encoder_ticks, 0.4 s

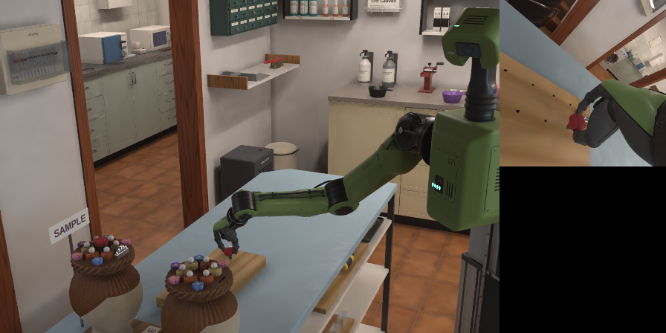R joints 15 42 76 -84 53, 452 -576 876, -23 -13 -96, 39 -92 3, 14, tips 14 25 124, 26 65 126, 7 43 71, -10 40 63. Torso joints 762. Base. Camera 979 1012 1734, -33 -88 -33, -93 36 -3
2220,2521,2910,1090,2653,14,14,25,124,26,65,126,7,43,71,-10,40,63,762,0,0,2048

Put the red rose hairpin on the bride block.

2296,2529,2973,941,2639,0,21,50,116,19,39,115,7,43,66,-10,40,59,762,0,0,2048
